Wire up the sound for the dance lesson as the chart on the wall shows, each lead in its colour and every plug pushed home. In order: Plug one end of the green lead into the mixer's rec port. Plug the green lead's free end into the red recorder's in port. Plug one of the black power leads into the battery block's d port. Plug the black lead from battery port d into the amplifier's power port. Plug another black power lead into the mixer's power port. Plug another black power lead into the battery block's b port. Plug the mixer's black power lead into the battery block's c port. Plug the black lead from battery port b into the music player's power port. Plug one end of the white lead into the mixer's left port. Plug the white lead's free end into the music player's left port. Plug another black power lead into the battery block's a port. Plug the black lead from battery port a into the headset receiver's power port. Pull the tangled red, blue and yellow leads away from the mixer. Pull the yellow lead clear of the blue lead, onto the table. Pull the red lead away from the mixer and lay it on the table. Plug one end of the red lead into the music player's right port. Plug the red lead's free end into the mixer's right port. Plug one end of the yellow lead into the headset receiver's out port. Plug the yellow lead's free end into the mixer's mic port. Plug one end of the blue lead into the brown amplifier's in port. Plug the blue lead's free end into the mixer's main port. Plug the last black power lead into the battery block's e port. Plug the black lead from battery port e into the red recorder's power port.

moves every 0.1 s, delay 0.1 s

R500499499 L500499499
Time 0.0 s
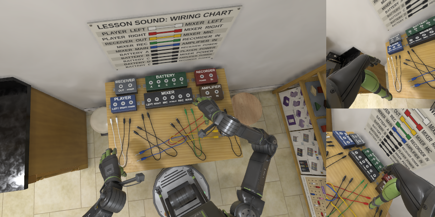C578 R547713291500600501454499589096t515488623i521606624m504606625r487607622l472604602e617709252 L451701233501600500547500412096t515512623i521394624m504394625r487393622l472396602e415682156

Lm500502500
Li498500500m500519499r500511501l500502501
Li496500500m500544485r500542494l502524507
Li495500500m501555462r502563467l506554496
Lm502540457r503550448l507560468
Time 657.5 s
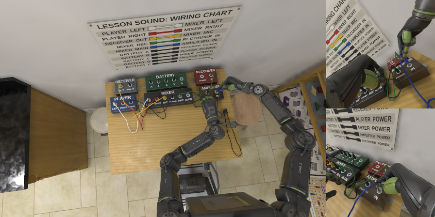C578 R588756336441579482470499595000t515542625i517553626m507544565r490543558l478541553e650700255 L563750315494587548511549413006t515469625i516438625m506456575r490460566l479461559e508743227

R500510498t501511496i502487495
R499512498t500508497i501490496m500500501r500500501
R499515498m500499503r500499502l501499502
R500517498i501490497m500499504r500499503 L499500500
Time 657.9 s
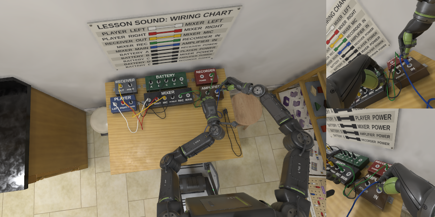C578 R588757337440578482470499595000t515542624i517553626m507545563r490542557l478542552e649701255 L563750314494587548511549413006t515469625i516438625m506456575r490460566l479461559e508743227

R500519497l501499502
R500522496
R499521497m500500501r500500501
R499516497
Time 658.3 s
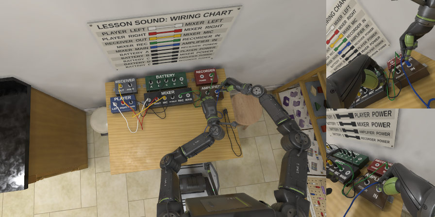C578 R588760337440578482470499595000t515540625i516552626m506544567r490541560l479540554e648704255 L563750314494587548511549413006t515469625i516438625m506456575r490460566l479461559e509743227

R499517496
hold
hold
hold
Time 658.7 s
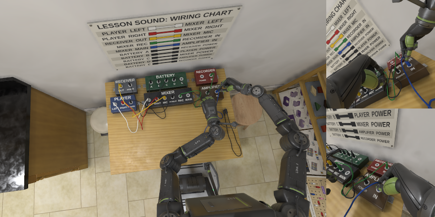C578 R588760337440578483470498595000t516540625i517552626m506544568r490541560l479540554e647704255 L563750314494587548511549413006t515469625i516438625m506456575r490460566l479461559e509743227

R500509496 L493493499499502500500
R499503496t500510497l500500501e502494502 L485485495498503500500
R499500497t500505498i501496498m500500502r500499502l500500502 L474482490496506500500
R499498497t500495500i500506500m500499504r500500502l500499503 L466482485495508500500
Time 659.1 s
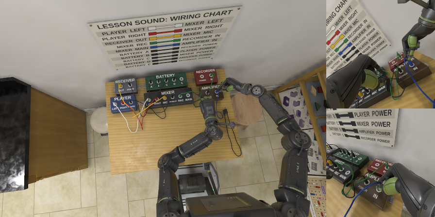C578 R588760337441579482470499595000t515540625i516552626m506544568r490541560l479540555e648703255 L559746313495588547508547412006t515469625i516438625m506456575r490460566l479461559e505743227

R499497497t500489500i499513500m500500506r500501503l500499504 L457481480494510500500
R500496497t500489500i498517501r500500503l501499503 L452480476493512500500e447494492
R503493499i499511498l500500502 L449481476493513500500e443489490
R506489501i499504499 L448483476493513501500
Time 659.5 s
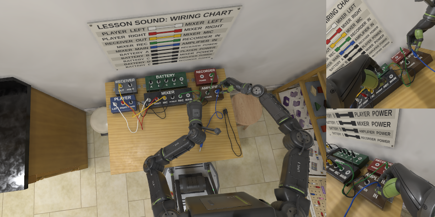C578 R588759336441579482470500595010t515529625i515565626m507544574r490541564l479539559e649701255 L540738304502592539494539408006t515469625i516438625m506456575r490460566l479461559e487743224

R509485502t499500500i500499499r500499501 L449485476492513501500
R511482502t500504500i500496500r500499501 L448485477492513501500
R509479497500498499500t500507499i500497499l501500500 L448486477492513502500
R505475491500495498500t500503500i500497500r500500501 L449486477492514502500
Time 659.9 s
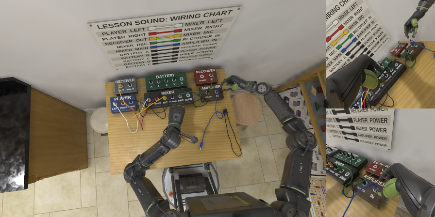C578 R592753338442579481470500595009t515530625i515564625m507544574r490540565l478539560e651698254 L518732294507596528475528407006t515469625i516438625m506456575r490460566l479461559e463736216

R507470482501491497500t500504499i500496499r499500500 L448487477493514502500
R511466475502487496500t500499500i500499500 L448487477493513503500
R514465468503483495500t500504499i500497499m500500499e521479488 L448487476492513503500
R516465463503480494500t500498501i500503501m500499500e519479489 L449488477492513503500
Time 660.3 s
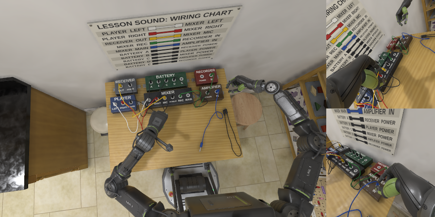C578 R596740329449582475455500589004t515533624i516561625m507544574r490540566l479539560e658691252 L496726283507598516455518412006t515469625i516438625m506456575r490460566l479461559e444724204

R518466460503479494500t500504499i500497499m500500499l500500499e520481486 L449488477493513504500
R517466460504479495500t500497501i500501501m500500501r501500500l500499500 L449489477494512504500
R516472462504480495500t500498500l500500501 L455490479494511504500
R515474466504481496500 L461490482495510503500
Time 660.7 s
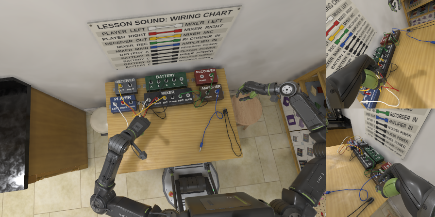C578 R604726312465588467431500572003t515534624i516561625m507544574r490540566l478539559e668683245 L474722272504600506439507421006t515469625i516438625m506456575r490460566l479461559e434712191

R512481473503485497500 L470494486496508503500
R508486481502489498500 L478496489497506503500
R505492489l500500499 L488497494
R502497495500498500500 L496498497499501500500
